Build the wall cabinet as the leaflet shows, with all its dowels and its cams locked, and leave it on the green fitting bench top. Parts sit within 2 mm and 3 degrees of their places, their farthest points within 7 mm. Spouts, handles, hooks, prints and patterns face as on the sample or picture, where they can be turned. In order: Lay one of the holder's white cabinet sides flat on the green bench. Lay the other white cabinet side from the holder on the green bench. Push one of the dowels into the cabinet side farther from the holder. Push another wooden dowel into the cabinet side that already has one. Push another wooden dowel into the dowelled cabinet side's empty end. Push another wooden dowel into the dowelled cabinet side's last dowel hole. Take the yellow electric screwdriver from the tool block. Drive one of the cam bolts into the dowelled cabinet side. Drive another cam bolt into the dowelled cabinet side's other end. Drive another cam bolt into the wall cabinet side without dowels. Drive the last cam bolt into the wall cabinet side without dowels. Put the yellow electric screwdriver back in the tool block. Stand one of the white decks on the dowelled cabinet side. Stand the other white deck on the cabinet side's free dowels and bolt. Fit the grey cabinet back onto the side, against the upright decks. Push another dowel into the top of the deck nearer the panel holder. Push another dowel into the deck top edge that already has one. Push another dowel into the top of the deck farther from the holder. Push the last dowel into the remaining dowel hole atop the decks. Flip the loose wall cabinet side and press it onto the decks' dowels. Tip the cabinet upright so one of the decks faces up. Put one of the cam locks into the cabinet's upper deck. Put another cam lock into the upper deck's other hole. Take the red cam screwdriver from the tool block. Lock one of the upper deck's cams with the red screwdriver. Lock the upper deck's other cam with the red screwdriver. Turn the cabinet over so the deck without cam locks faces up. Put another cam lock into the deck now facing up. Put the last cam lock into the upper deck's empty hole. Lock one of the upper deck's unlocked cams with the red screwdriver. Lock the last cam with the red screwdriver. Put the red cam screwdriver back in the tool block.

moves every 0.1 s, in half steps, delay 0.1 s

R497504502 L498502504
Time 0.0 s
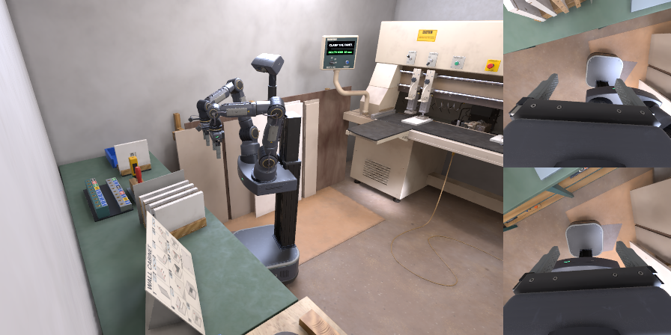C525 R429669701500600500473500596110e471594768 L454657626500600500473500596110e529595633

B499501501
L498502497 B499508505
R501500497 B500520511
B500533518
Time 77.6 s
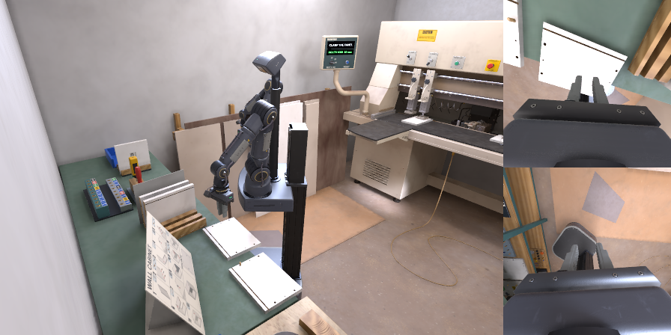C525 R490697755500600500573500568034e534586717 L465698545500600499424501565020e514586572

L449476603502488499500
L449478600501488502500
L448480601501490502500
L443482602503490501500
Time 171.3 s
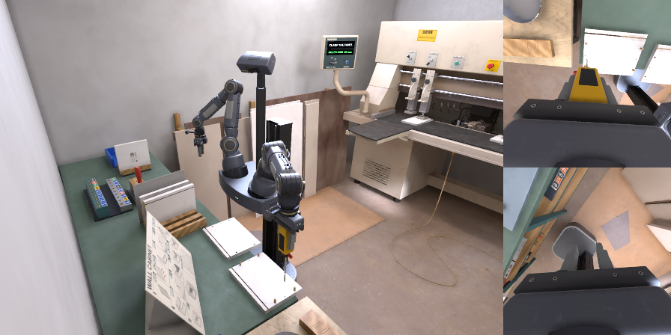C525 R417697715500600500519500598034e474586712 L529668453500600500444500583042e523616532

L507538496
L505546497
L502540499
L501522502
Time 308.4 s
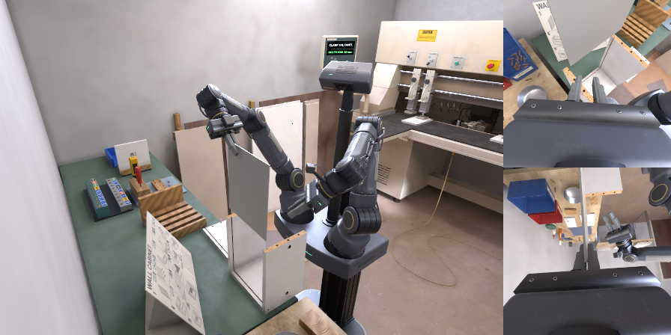C525 R490593474544565438582500557003e503593567 L531636453429569511516500599020e608586515

hold
hold
R504496500
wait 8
R507504496501500502500
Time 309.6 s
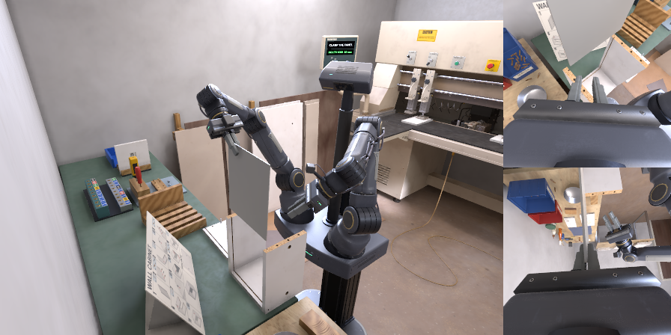C525 R490592474544565438582500557003e503593567 L531636453429569511516500599020e608586515

R511508491505500504500
R513510490507500503500
R513510490507500503500
R507514493
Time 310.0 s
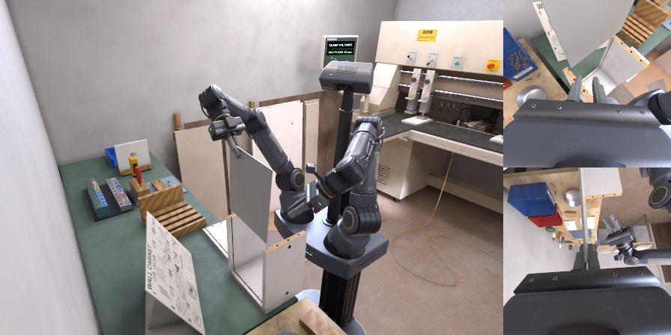C525 R492595472542568440582500557003e503593565 L531636453429569511516500599020e608586515

R503516498
R502516503
R502516503
R503510501496500498500
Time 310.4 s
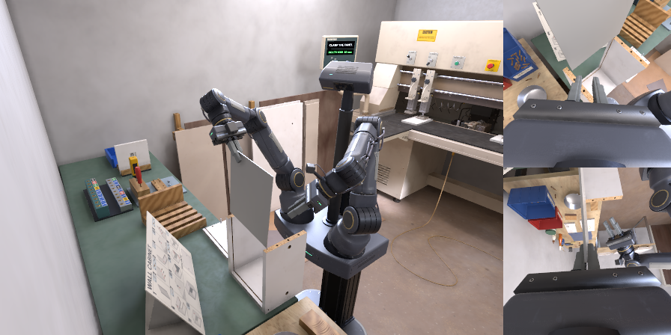C525 R492598471542569441582500557003e504593566 L531636453429569511516500599020e608586515

R502500499492500495500
R500498500
R501496497493500497500
R500498496
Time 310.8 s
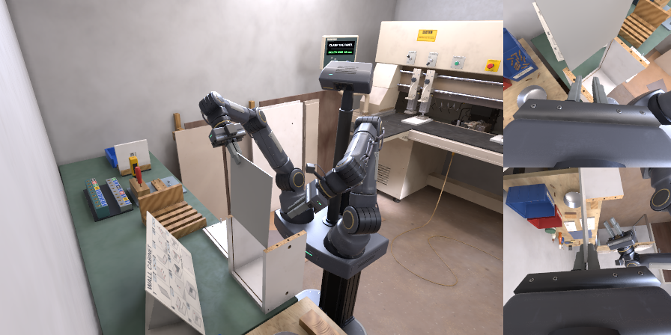C525 R492600471543567439582500557003e503593568 L531636453429569511516500599020e608586515

R499498494
R499498494
R499496494493502497500
R499496494
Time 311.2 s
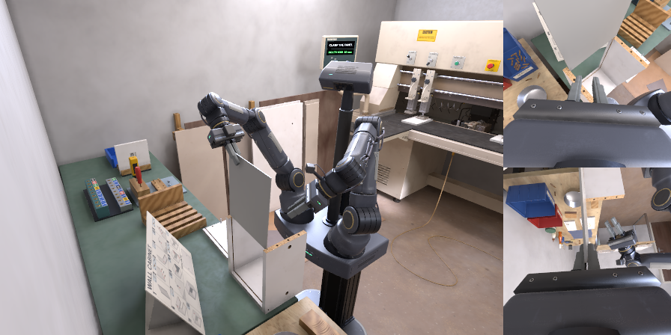C525 R491600470543566439582500557003e503593567 L531636453429569511516500599020e608586515

R497498499
R501500502494502499500
R506502506
R509502506493502500500
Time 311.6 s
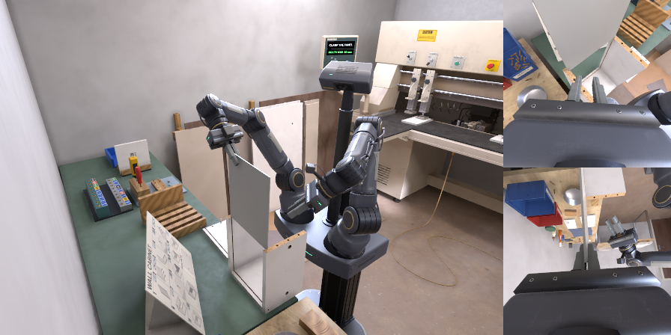C525 R490600471544564437582499557003e502593568 L531636453429569511516500599020e608586515

R510502505493502497500
R506502506492502495500
R503500505492500495500
R501500502494498494500
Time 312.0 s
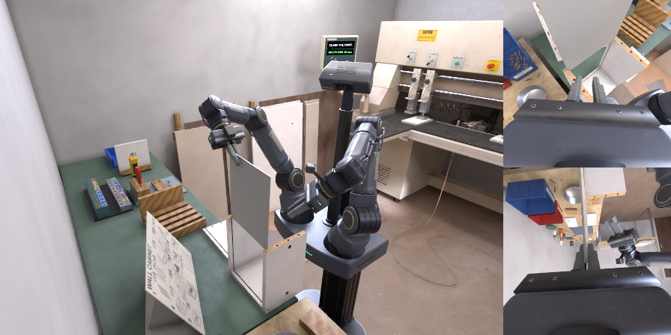C525 R491601472544562435583500556003e504592572 L531636453429569511516500599020e608586515

R499502498495496496500
R500502496
R500502496496494498500
R500504496
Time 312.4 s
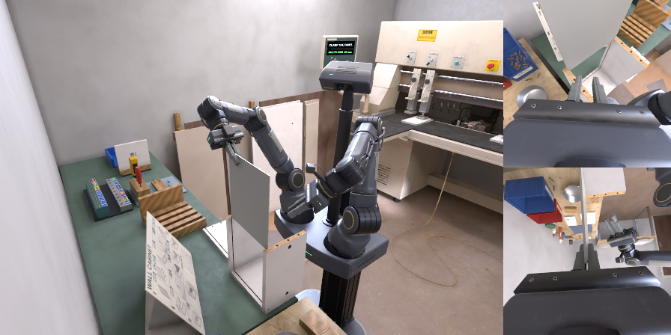C525 R490601472545561435582500557003e504593572 L531636453429569511516500599020e608586515

R500504496496494498500
R501498497
R501496497494494499500
R501496497494492499500
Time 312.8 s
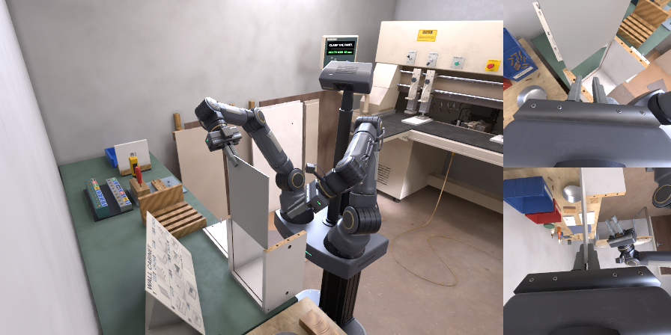C525 R489602472547561436581499558003e502593571 L531636453429569511516500599020e608586515

hold
R506498501494496499500
R509502506494498499500
R508504509494500499500
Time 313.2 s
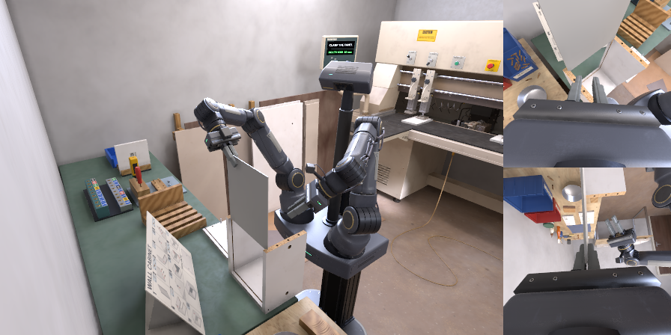C525 R489602472547560435581500559003e502594570 L531636453429569511516500599020e608586515

R507504507496502498500
hold
hold
R503498501
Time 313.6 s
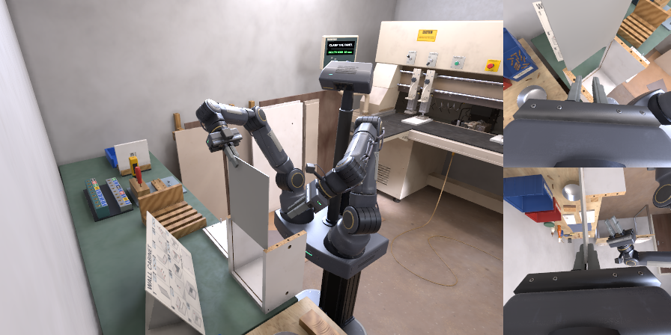C525 R490603473547559434582500558003e504593573 L531636453429569511516500599020e608586515

hold
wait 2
R502516503
R500536504
R500560504
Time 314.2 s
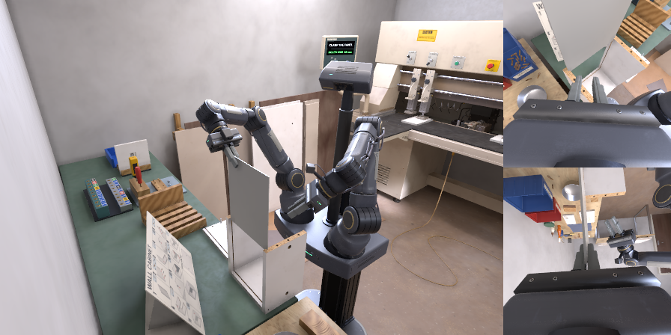C525 R490604473547559434582500558003e504593574 L531636453429569511516500599020e608586515

R502574503499500498500e497504521
R503584501
R503584501
R503584501
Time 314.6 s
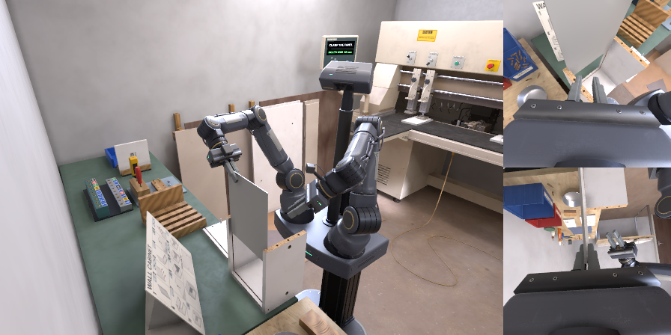C525 R489619474547558433582500557003e504593578 L531636453429569511516500599020e608586515

R504584502
R504584502
R503586501
R503584501
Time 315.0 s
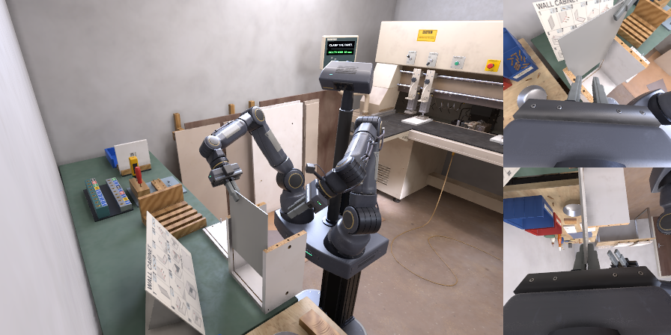C525 R489638474547558433582500557003e502595580 L531636453429569511516500599020e608586515

R503584501
R503580501
R504574502e469524496
R504554502e475520497
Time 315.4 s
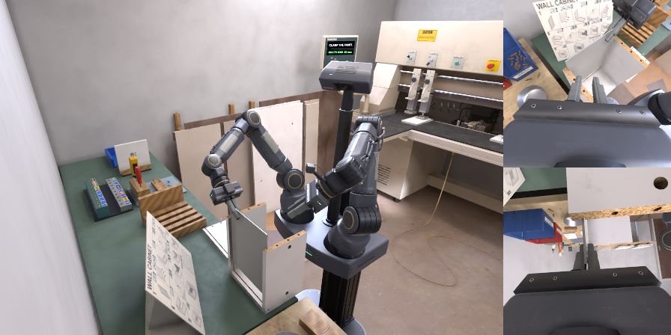C525 R489657473547558433582500557003e496598578 L531636453429569511516500599020e608586515

R501534502e482514497
R503522501e486510497
R501518502e490508499
R501510502e494506499
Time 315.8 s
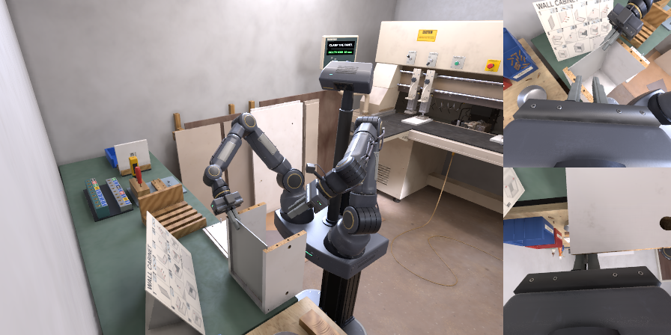C525 R490667473547558433582500557003e492601578 L531636453429569511516500599020e608586515

Re497502499
hold
hold
hold
